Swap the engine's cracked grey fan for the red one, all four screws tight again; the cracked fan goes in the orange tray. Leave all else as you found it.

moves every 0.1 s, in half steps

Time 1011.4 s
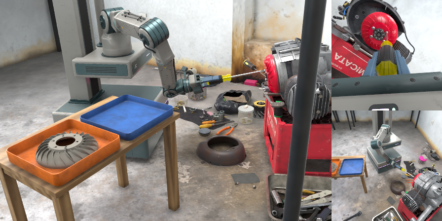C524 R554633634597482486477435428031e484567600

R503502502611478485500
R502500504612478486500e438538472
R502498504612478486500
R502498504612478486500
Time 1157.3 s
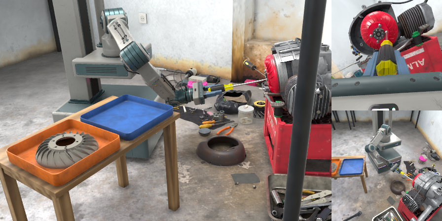C524 R556644631597481486495544410031e463588593

R502494504611476485500
R502494504612476483500
R502492504612476483500e453532499
R502492504612476483500
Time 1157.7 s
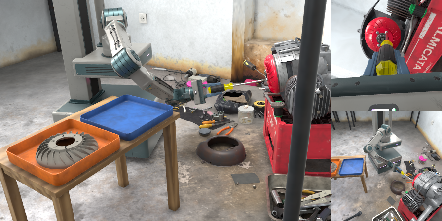C524 R556643632597482486513594468031e454594592

R502492501611476485500
R500492500610478482500
R501492498610478482500
R500492497603478484500e487506500
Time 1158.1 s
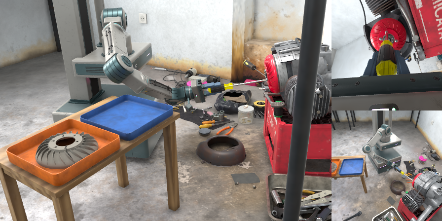C524 R556642632597482486522587544031e446599592

R501494498567486489500e504494498
R500498500528494494500
R493500502505498496500
R486500502491500498500
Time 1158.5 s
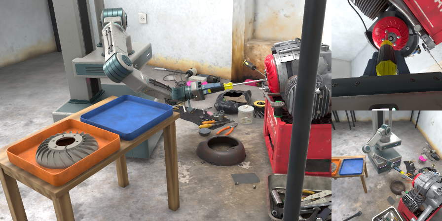C524 R555642632597482487523575562031e446599592

R489504501451508505500
R497504498407518512500
R502504497382524515500
R501504496377524516500
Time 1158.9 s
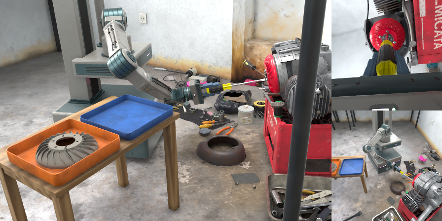C524 R554643632597481487520598503031e451595592

R501502496375524517500
R501502496375526517500
R502504497377526516500
R502504497377524516500
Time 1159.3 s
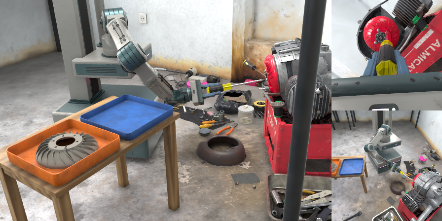C524 R554643631597481487505574432031e461588592

R502504497375524517500
R502502497375524517500e541474509
R501502498377524516500
R500500500377524516500
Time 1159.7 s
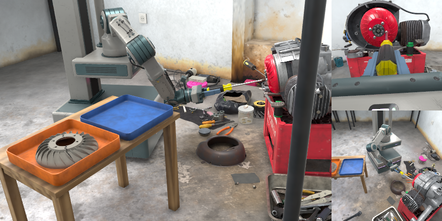C524 R554644630597481487484485402031e470582594

R500500503375524517500
R502498501382524515500
R503498500416518511500
R507498498452510506500
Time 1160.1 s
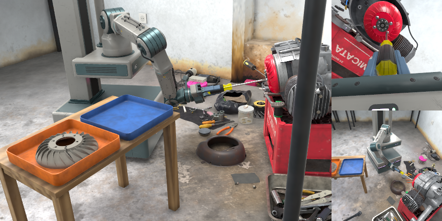C524 R555644630597481487477425438031e481577599

R504498495
hold
R501496496500500500500
hold
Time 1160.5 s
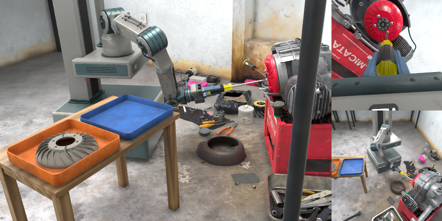C524 R555643630598482487478422442031e482575599

R501496496
R501496496
hold
R502496497
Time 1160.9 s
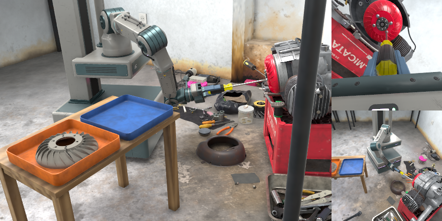C524 R555643629598482487478422442031e482575599

R504498501
R508500503
hold
hold
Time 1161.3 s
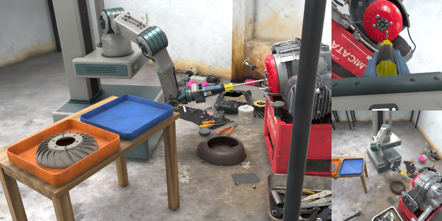C524 R556643629597481487477422442031e482575599

R503498500500500500500
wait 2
R503502502543492493500e474518488
R504504505585484488500
R504502505611478485500
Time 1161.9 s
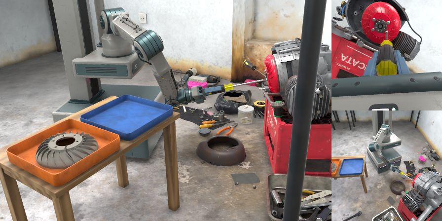C524 R556644630597481486478450416031e478579597

R502500507611478485500
R502500507611478485500
R502498507611478485500e447538487
R502496507611476485500
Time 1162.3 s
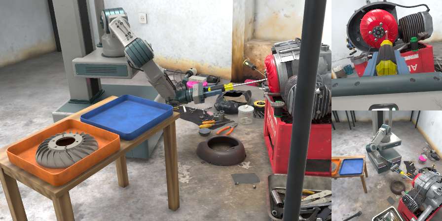C524 R556644631597481486491526404031e468585594

R502496507611476485500
R502496507612478483500
R502494504612476483500
R500492503611476485500
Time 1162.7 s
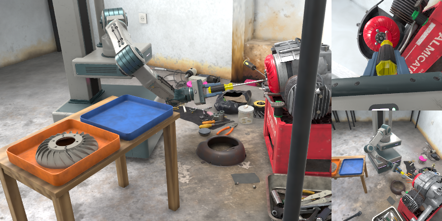C524 R556643632597482486509586450031e458591592

R500492503611476485500e453530499
R500492503610478482500
R500492500610478482500
R500492497610478482500
